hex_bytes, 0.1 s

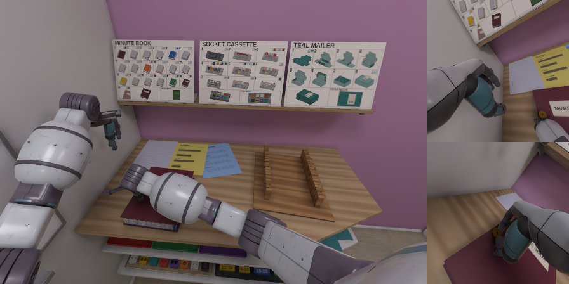R -333 684 589, -3 100 6, -35 -6 94, 4, tips 22 41 131, 27 75 134, 9 55 79. L -422 455 684, -1 100 6, 25 6 -97, 52, tips 21 -22 153, 30 -94 154, 6 -94 154. Base. Head -26 34. Camera 737, 0 56 83, 100 0 0

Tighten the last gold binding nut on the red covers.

800800800800800800FFF800800800800800800800800800800800800800800800901800800800800800800800800800800800800800800
